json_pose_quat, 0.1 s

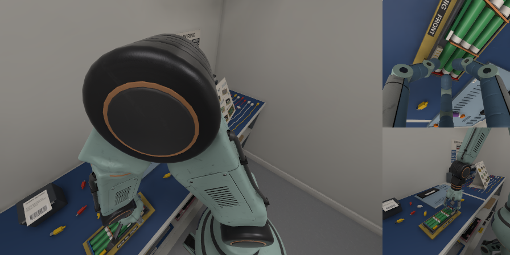R 290 204 62, 20 0 -98, 98 0 20, 21, tips 0 -19 147, 16 9 147, -16 9 146. Base. Camera 26 149 680, 47 -53 -70, -75 -66 0
{"arm": {"position": [0.290, 0.204, 0.062], "rotation": [0.074, 0.702, 0.705, 0.071], "gripper": 0.021, "thumb": [0.000, -0.019, 0.147], "index": [0.016, 0.009, 0.147], "middle": [-0.016, 0.009, 0.146]}, "base": [0.000, 0.000, 0.000]}

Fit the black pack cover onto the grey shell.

{"arm": {"position": [0.298, 0.201, 0.066], "rotation": [0.074, 0.699, 0.708, 0.071], "gripper": 0.025, "thumb": [0.000, -0.021, 0.147], "index": [0.018, 0.010, 0.147], "middle": [-0.018, 0.010, 0.146]}}
